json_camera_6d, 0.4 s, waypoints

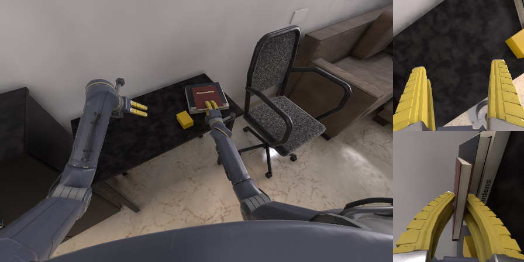R 71 -147 938, -18 -69 71, 2 71 70, 12. L -308 -87 773, -1 11 99, 100 -2 1, 110. Camera 736, 0 -60 -80
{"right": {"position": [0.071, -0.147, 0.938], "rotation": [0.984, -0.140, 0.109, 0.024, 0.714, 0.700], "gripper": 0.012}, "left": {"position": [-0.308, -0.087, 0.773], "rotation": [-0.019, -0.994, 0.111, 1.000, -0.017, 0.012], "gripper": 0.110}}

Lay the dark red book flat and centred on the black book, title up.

{"right": {"position": [0.071, -0.135, 0.953], "rotation": [0.984, -0.141, 0.107, 0.042, 0.776, 0.629], "gripper": 0.002}, "left": {"position": [-0.308, -0.087, 0.773], "rotation": [-0.019, -0.994, 0.111, 1.000, -0.017, 0.012], "gripper": 0.110}}
